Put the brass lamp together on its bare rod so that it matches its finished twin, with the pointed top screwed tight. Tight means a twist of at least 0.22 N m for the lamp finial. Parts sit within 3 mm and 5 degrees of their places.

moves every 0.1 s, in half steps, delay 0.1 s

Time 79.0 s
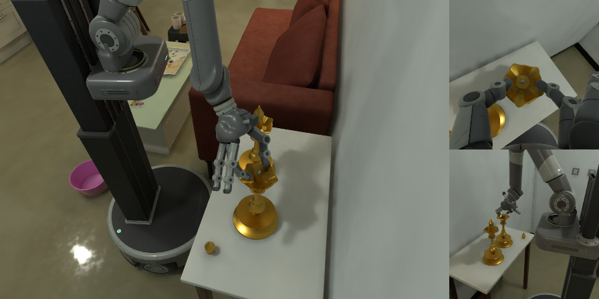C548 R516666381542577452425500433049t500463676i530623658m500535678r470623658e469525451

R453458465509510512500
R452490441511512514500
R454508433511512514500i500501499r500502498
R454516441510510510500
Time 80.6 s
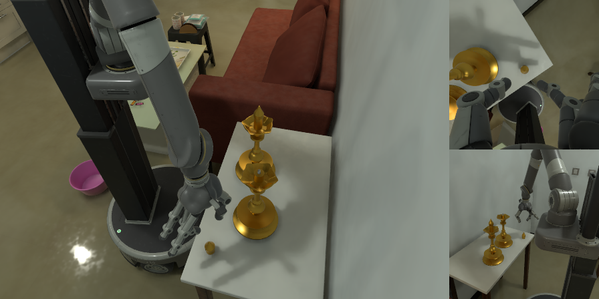C548 R481698351504600493419499441051t500461676i530624657m500536678r470623659e447543395

R495576497512496508500
R498558498505498503500
R498540500502500502500
R500526500
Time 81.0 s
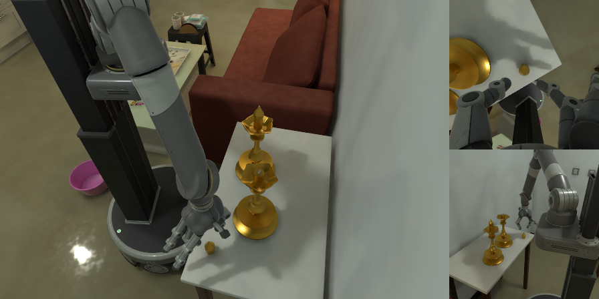C548 R480711351500600500420500440051t500461676i530624657m500536678r470623659e450554389

R500518500
R500508500
hold
R500500500
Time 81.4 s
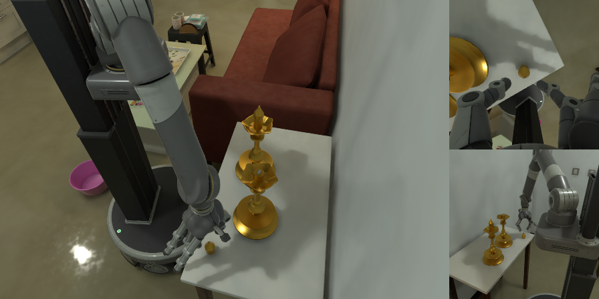C548 R480714351500600500420500440051t500461676i530624657m500536678r470623659e452557387

hold
R500502500
R500514500
R500530500
R500546500
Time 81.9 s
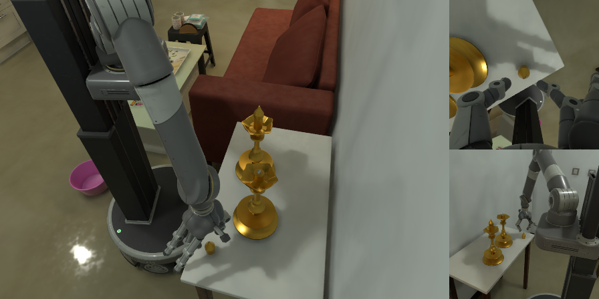C548 R480715351500600500420500440051t500461676i530624657m500536678r470623659e452558387

R498554500
R498548500
R498536500
R500524498
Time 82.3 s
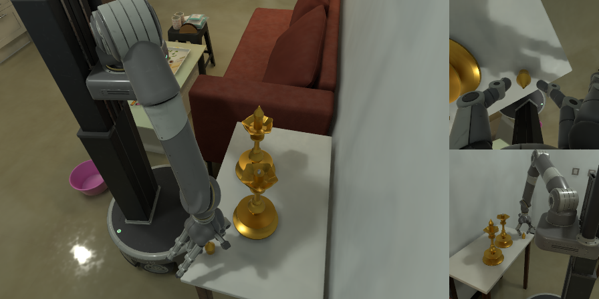C548 R480726351500600500420500440051t500461676i530624657m500536678r470623659e455567383

R500516500t500502500m500498500r500502498
R500508502t500510500m500490500
R500504500t500512500m500489500
Rt500512500m500489500
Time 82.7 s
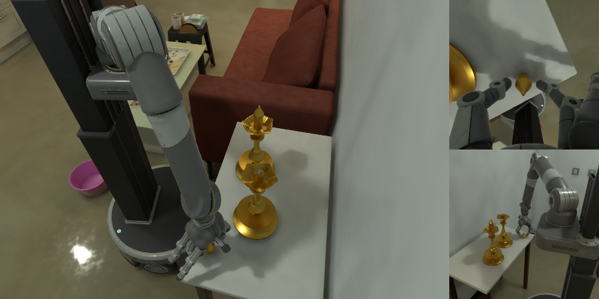C548 R480730351500600500420500440046t500464676i530624657m500533678r470622659e456570382

Rt500501500m500499500
Rt500505498i500497503m500491497r500501499
Rt500512496i500493506m500480493r500498502
Rt500520493m500471488r500494505
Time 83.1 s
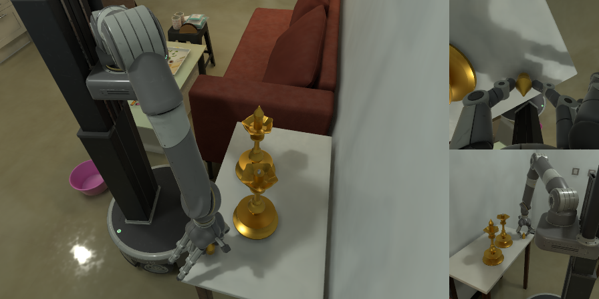C548 R480730350500600500420500440029t500471675i530624658m500524677r470621660e456571382

Rt500519493i500492506r500492506
R500498502t500521492i500492506m500472488r500492506
R500486502i500492506m500471488r500494504
R500468500t500520493i500492505r500498501e487472507
